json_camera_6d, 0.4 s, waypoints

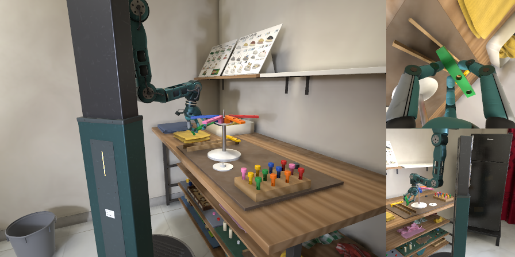R 35 -2 1256, 35 73 58, 70 -62 36, 31, tips 0 -24 152, 23 13 153, -19 11 151. Base. Camera 401, -3 -98 -21
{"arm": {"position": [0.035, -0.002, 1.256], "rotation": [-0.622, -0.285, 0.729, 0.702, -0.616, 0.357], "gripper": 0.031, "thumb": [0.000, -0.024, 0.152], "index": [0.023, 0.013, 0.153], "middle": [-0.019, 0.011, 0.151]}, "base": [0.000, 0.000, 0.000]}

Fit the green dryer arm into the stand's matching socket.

{"arm": {"position": [0.075, -0.047, 1.240], "rotation": [-0.943, 0.070, 0.327, 0.185, -0.704, 0.686], "gripper": 0.015, "thumb": [0.000, -0.022, 0.151], "index": [0.016, 0.010, 0.150], "middle": [-0.016, 0.009, 0.150]}, "base": [0.000, 0.000, 0.000]}
